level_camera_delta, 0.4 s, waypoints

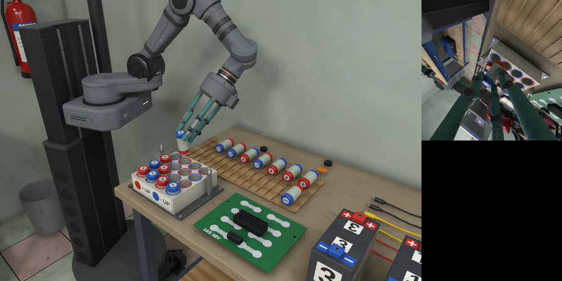R -78 431 863, -59 75 -29, 64 66 39, 38. Base. Camera 563, 0 46 89, 100 0 0

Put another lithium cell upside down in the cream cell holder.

R477517511489501511490 B500500500
